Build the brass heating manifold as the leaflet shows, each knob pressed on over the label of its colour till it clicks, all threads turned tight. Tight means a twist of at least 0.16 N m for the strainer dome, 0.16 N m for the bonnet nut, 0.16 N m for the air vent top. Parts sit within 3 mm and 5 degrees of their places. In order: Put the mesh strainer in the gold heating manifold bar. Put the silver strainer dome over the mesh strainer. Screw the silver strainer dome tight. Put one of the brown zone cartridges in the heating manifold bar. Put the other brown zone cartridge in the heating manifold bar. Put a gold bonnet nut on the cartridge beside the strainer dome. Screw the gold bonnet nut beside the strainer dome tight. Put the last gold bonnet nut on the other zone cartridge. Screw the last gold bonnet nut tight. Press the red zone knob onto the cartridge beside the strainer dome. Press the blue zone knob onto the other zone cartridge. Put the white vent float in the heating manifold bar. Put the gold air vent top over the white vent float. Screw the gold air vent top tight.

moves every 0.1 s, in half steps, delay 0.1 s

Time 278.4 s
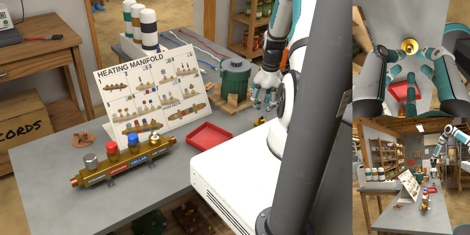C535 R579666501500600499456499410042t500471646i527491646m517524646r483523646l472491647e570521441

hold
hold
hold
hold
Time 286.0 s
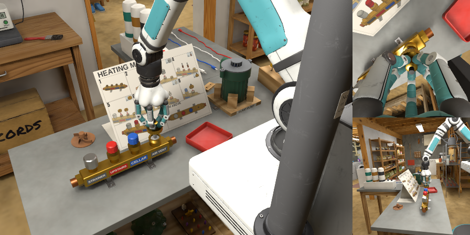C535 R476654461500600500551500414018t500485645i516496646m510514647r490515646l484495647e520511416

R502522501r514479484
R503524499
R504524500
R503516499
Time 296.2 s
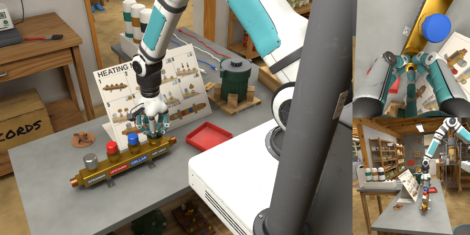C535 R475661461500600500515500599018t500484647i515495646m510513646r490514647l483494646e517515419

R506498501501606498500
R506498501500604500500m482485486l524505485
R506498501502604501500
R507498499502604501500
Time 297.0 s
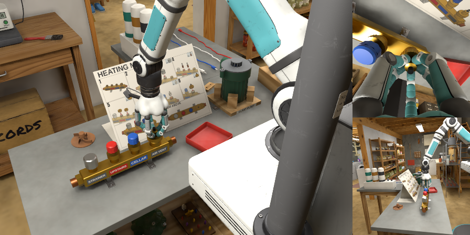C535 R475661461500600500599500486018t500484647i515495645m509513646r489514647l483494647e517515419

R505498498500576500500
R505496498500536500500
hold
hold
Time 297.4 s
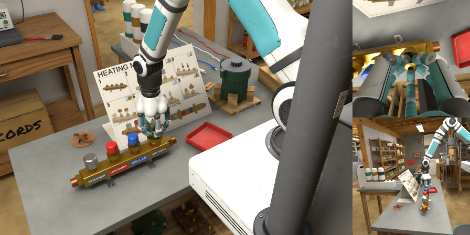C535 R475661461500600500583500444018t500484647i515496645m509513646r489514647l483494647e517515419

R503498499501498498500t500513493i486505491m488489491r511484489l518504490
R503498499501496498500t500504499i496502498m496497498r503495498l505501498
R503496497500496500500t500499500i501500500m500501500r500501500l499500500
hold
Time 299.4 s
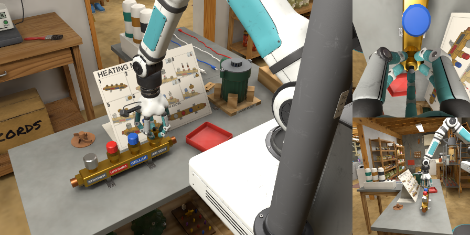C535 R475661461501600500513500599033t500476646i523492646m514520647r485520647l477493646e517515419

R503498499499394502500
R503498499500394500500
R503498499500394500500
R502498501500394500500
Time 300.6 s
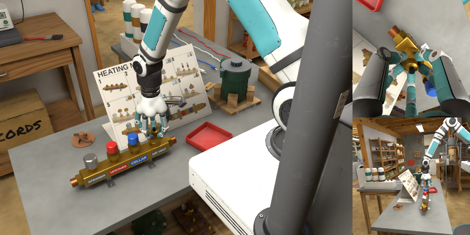C535 R475661461500600500422500437033t500476646i523492646m514520647r485520647l477493646e517515419

R503498499500394500500
R503498499500394500500
R503498499500394500500m500499500
R503498499500392500500t500504500i497501500m498496500r503497500l503501500
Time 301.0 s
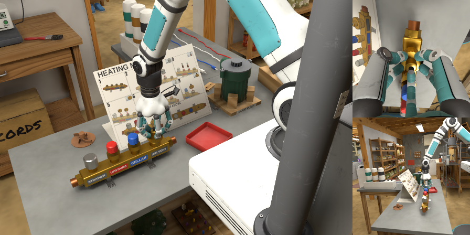C535 R475661461500600500490500400033t500476646i523492646m514520647r485520647l477493646e517515419

R503498499500394500500t500505500m497496500r503496500l504501500
R503498499499422502500t500505500i496502500m497496500r503496500
R503498499499466502500t500505500i496502500m496496500r503496500l504501500
Rt500505500i496501500m497496500r503496500l504501500
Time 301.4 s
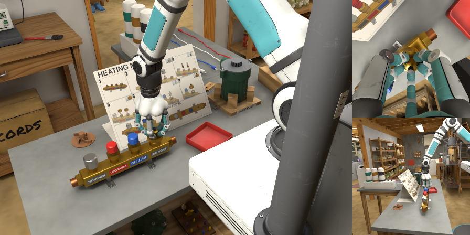C535 R475661461500600500552500415024t500480647i520494646m512516647r488516647l480493646e517515419

R503498499500502500500t500500499i496501500m497495500r503496500l504502500
R504498500500530500500t500499499i496501500m499499499r500500499l499500500
R504498502500570500500t500503499i499500499m498497498r502497498l502501499
R502500501500596500500t500511496i491503494m492491493r507490493l511503494
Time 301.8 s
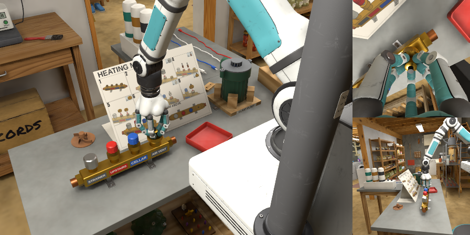C535 R476660461500600500539500408022t500480647i516494647m511513648r489516647l481494647e517515419

R502498501500604500500t500516492i483506488m487483487r513482487l521506488
R502498501502604501500t500518490i479508486m483479483r515477484l525507484
R503498499502604501500r514477484
R503496499500604500500t500516491m481481484
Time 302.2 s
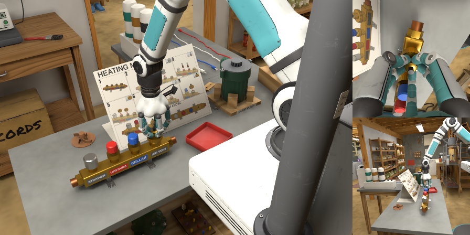C535 R476661461500600500464500407018t500484646i514494645m512511646r491516647l483495646e517515419

R502496501500606500500r513477484l523507485
R502498501500606500500
R502498501500604500500
R501496503500604500500
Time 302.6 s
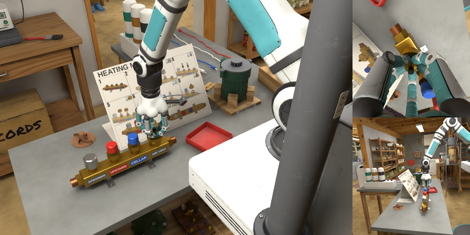C535 R475661461500600500409500459018t500484646i514494645m512511647r491516647l483495646e517515419

R503496503500604500500i481508488m480483484r512477484
R504498502502604501500
R504498502502604501500
R503498503500606500500
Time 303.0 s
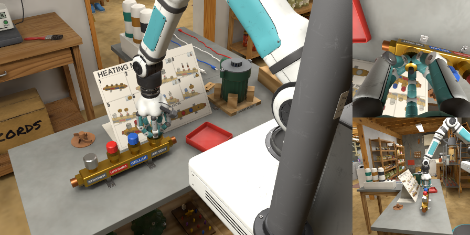C535 R475661460500600500406500535018t500484646i515494645m512511647r491515647l483495646e517515418

R503498503500606500500
R505498502500604500500i481509487m479483483r512477484l522508486
R505498502500604500500
R505498502500604500500
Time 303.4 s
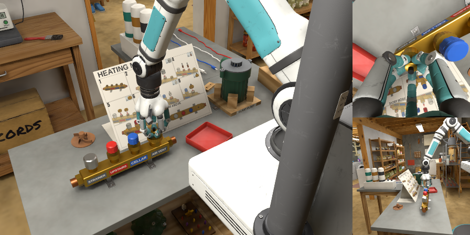C535 R475661461500600500458500591017t500484646i515494645m512511647r491515647l483495646e517515419

R505498502500604500500
R506498501500606500500
R506498501500606500500t501517490i482509488m479483483
R506498501500604500500
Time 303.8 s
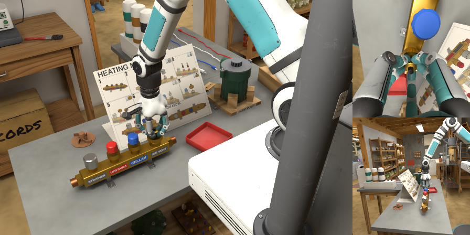C535 R475661461500600500534500594017t500484646i515495645m511511647r491515647l483495646e517515419

R506498501500604500500
R507498499500604500500
R507498499500604500500
R507498499500604500500
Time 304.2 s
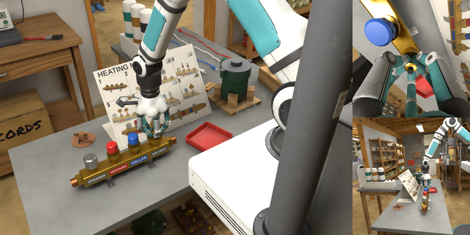C535 R475661461500600500590500543017t500484646i515495645m511512647r490515647l482495647e517515419

R507498499500604500500
R505498498500606500500
R505498498500604500500
R505498498500578500500
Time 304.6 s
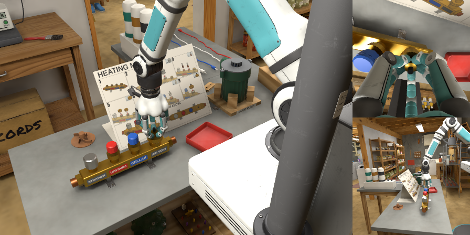C535 R475661461500600500594500467017t500484646i514495645m511512647r490515647l482495647e517515419

R503498497500536500500t501517490i483508489m479483483l522510485
hold
hold
Rt501512493i488506493m486487489r510484489l517506490
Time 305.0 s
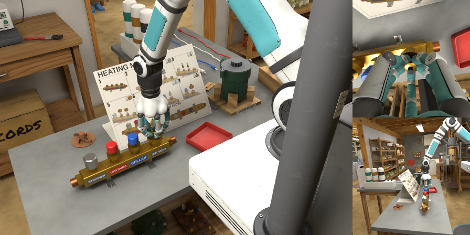C535 R475661461500600500583500444017t500484646i514495645m510512647r490515647l482495647e517515419

R503498497500498500500t500504498i496502498m495496497r503495497l505502497
R503498497500496500500t500499500i501500500m500501500r500501500l500499500
hold
R503498497500496500500t500499500m500501500r500500499l499500500
Ri500500499m500501499r499500499
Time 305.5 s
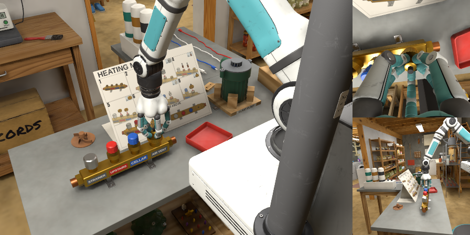C535 R475661461500600500584500446022t500481647i517494646m512513647r489516647l481494647e517515419

R503498499500498500500t500497499i503499499m501502499r498502499l497500499
R503498499500490500500t500495499i506498500m504506499r497504500l495499499
R503498499500454500500t500494500i508498501m503506500l496498500
R502498501500416500500t500497500i505499501m502504500l498499500
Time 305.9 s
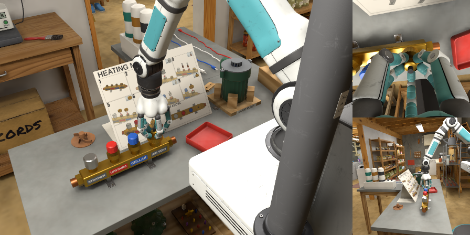C535 R475661461500600500591500459030t500477646i521493646m514518646r487519646l477493646e517515419

R502498501500398500500i501500501r499501500l500499500
R503498499500394500500l501500500
R503498499500394500500i499500500m499500500
R503498499500394500500
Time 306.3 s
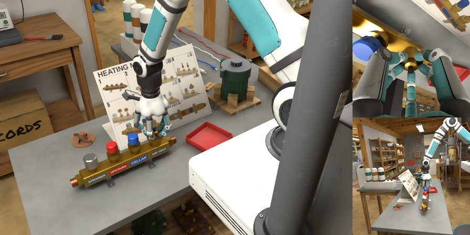C535 R475661461500600500594500535033t500476646i523492647m515519646r486520646l477493646e517515419

R503498499500394500500
R503498499500394500500
R502498501500394500500
R502498501500394500500
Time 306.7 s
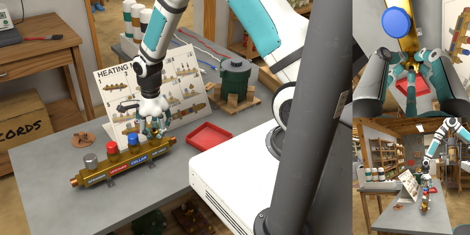C535 R475661461500600501541499591032t500476646i522492646m514519646r486520646l477493646e517515419

R504498500498394499500
R504498500498394499500
R503498499500394500500
R503498499500394500500
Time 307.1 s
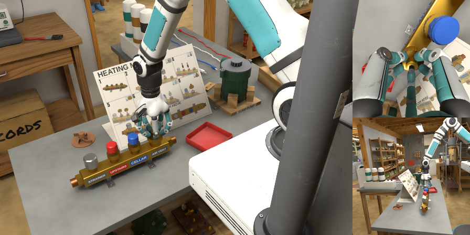C535 R475661461500600500464500593032t500476646i522492646m514519646r486520646l477493646e517515419

R503498499500392500500
R502498501500392500500
R503498499500394500500
R503498499500394500500
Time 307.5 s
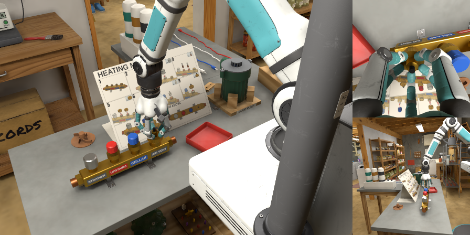C535 R475661461500600500408500539032t500476646i522492646m514519646r486520646l477493646e517515419

R503498499500394500500
R503498499500394500500
R503498499500394500500
R503498499500394500500
